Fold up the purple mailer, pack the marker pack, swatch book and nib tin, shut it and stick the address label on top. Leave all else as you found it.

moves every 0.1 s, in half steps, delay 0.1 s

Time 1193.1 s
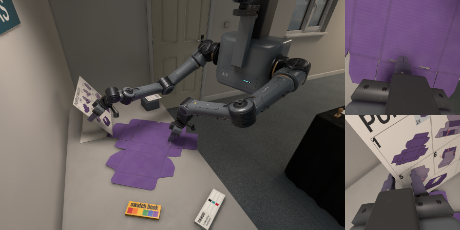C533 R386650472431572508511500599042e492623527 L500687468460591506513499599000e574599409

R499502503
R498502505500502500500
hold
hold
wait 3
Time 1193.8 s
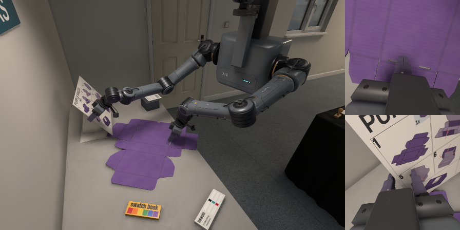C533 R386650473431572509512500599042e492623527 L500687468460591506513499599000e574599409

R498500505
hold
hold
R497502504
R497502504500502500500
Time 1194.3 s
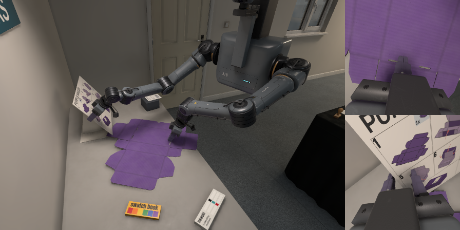C533 R386650473431572509512500599042e492623527 L499687468460591506513499599000e574599409

R498502505
hold
R498502505
R497500506
hold
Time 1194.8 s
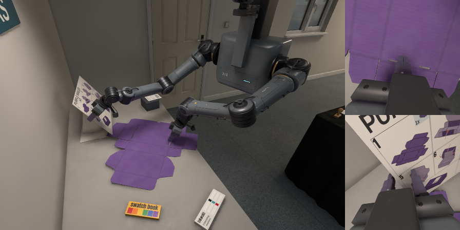C533 R386650473431572509513500599042e491622526 L499687468460591506513499599000e574599409

hold
hold
R497502506500502500500
hold
hold
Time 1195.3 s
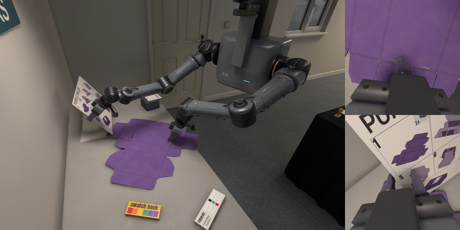C533 R385650473431572510513500599042e491622526 L499687468460591506513499599000e574599409

R497502506
hold
hold
hold
R497502506500502500500
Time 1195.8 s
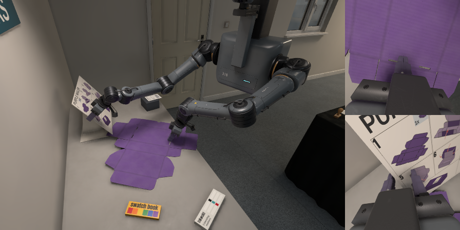C533 R385650473431572510514500599042e491622526 L499687468459591506513499599000e574600409

hold
R497502506
hold
hold
hold
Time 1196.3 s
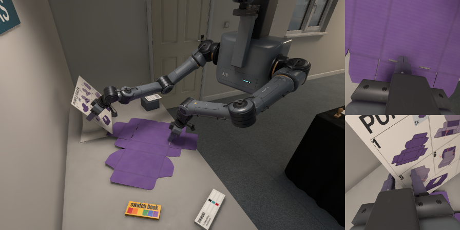C533 R385649473431572511515499599042e491621526 L499687468459591506513499599000e574600409

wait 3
R497502504
R495502503
R495502503
R496504502
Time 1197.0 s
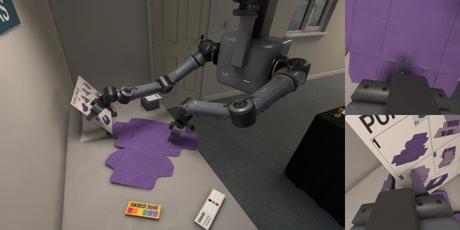C533 R384649473431572511515499599042e490621525 L499687468459591506513499599000e574600409

R498504501
hold
hold
hold
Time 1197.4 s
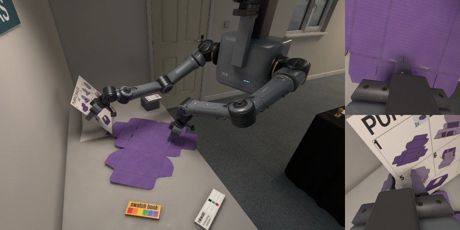C533 R383649473431572511515499599041e490620525 L499687468459591506513499599000e574600409

hold
hold
R498504501
R497502499
R497500499
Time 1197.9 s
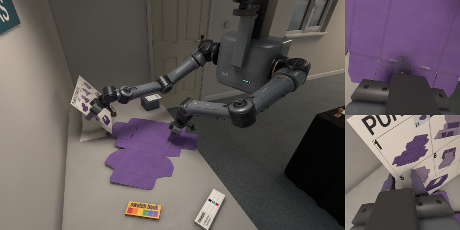C533 R383649473431572511515499599041e490620525 L499687468459591506513499599000e574600409

R497500499
R497500499
R498500501
R500502500
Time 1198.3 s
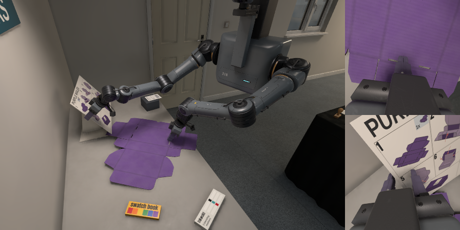C533 R382648473431572511515499599041e490619524 L499687468459591506513499599000e574600410

hold
hold
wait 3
R500502500
hold
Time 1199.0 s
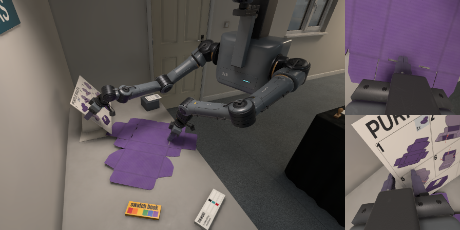C533 R382648473431572511515499599041e490619524 L499687468459591506513499599000e574600409

R499502498
R499502498
R499502498
hold
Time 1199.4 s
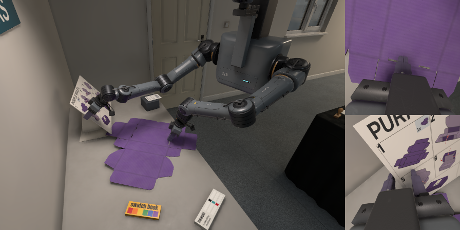C533 R382647473431572511515499599042e489618523 L499687468459591506513499599000e574600409

R497504499
hold
R500504500
R500504500
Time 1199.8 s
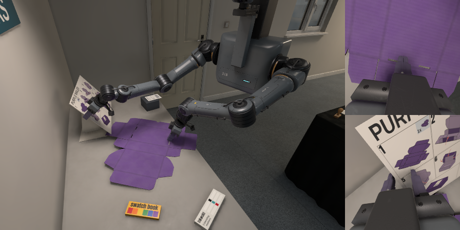C533 R381647473431572511515500599041e489618523 L499687468459591506513499599000e574600410

R497504499
hold
R500506500
R500506500
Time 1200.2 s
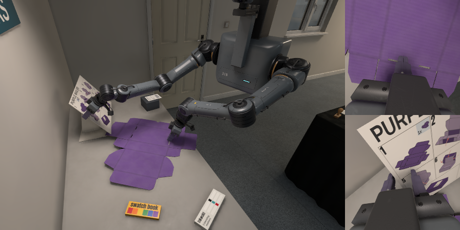C533 R380646473431572511515499599042e489617522 L499687468459591506513499599000e574600410

hold
hold
hold
hold
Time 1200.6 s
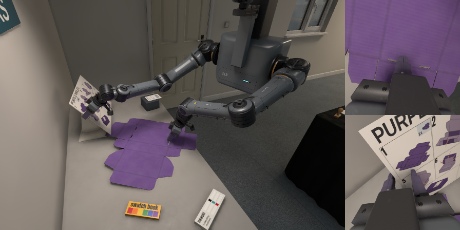C533 R380646472431572511515499599041e489617522 L498687468459591506513499599000e574600410

hold
hold
hold
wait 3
R500506500
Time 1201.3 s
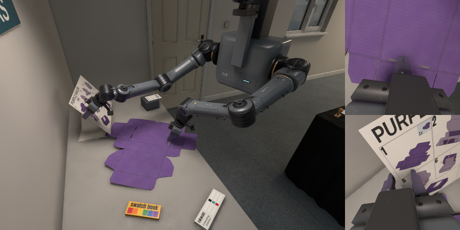C533 R380646472431572511515499599041e489617522 L498687468459591506513499599000e574600410

hold
R498506501
hold
hold
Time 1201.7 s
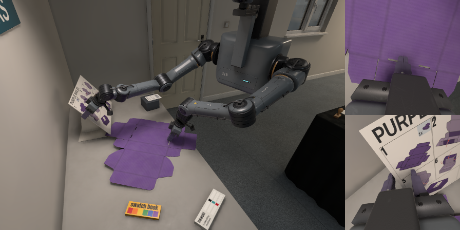C533 R379646472431572511515499599041e488616521 L498687468459591507513499599000e574600409

R498508501499500498500
hold
R498508501
hold
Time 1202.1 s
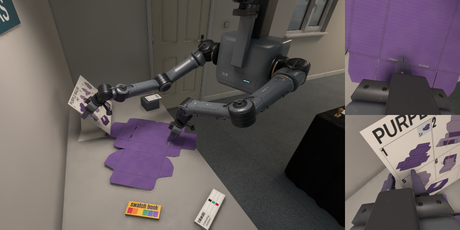C533 R379645472431572511515500599041e488615521 L499687468459591506513499599000e574600409

R498508501500500500500
hold
R498506501
hold
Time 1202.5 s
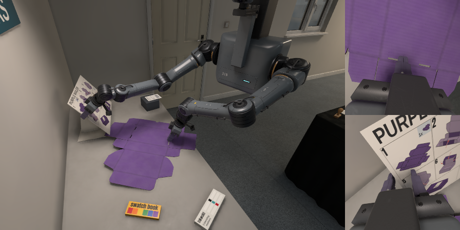C533 R378645472431571512516499599041e488615520 L499687468459591506513499599000e574600410

R496506502
hold
R499506503499500498500
R499506503
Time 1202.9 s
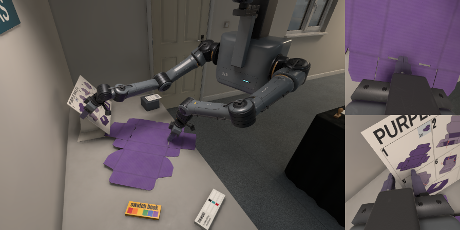C533 R377645472431571512516499599041e487614520 L499687468459591506513499599000e574600409

R498506501
hold
R498506501
hold
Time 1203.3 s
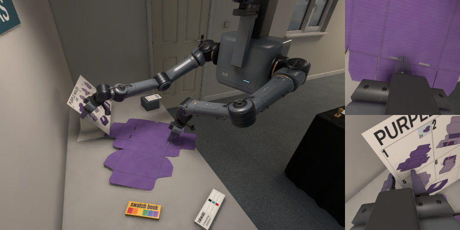C533 R377645472431571512516499599042e487613519 L499687468459591506513499599000e574600410

hold
R501508502499500498500
hold
hold
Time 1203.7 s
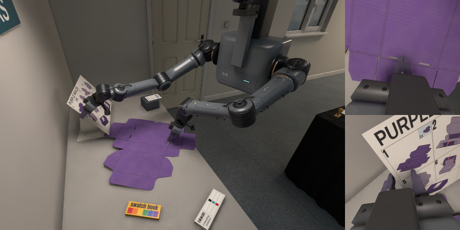C533 R377645472431572512517499599042e487613519 L499687468459591506513499599000e574600409

hold
hold
hold
hold
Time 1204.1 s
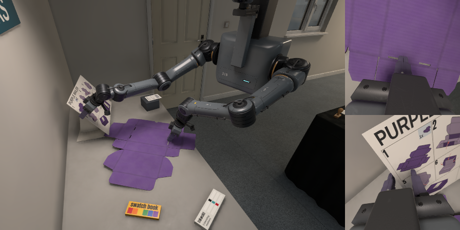C533 R376645472431572512517499599041e487613519 L499687468459591506513499599000e574600410

hold
hold
hold
hold
hold
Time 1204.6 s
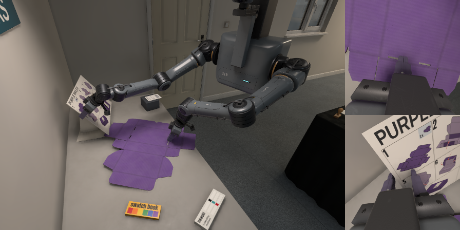C533 R376645472431572512517499599041e487613519 L498687468459591506513499599000e574600410

hold
hold
hold
hold
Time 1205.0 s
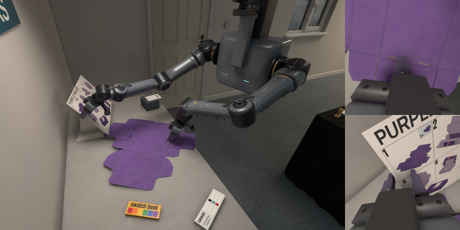C533 R376645472431572512517499599041e487613519 L498687468459591506513499599000e574600410

hold
hold
hold
hold
hold
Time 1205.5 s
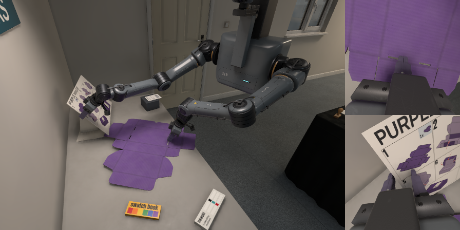C533 R377645472431572512517499599041e487613519 L498687468459591506513499599000e574600409

hold
hold
hold
hold
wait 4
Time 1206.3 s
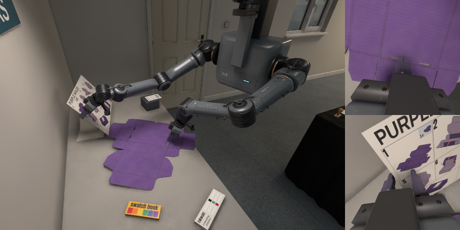C533 R377645472431572512517499599041e487613519 L498687468459591506513499599000e574600409

hold
hold
hold
hold
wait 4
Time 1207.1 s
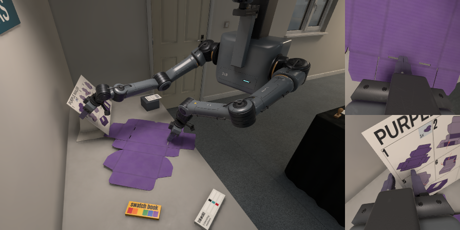C533 R377645472431572512517499599041e487613519 L498687468458591506513499599000e574600409

hold
R500504500
R498504501
R498504501
hold
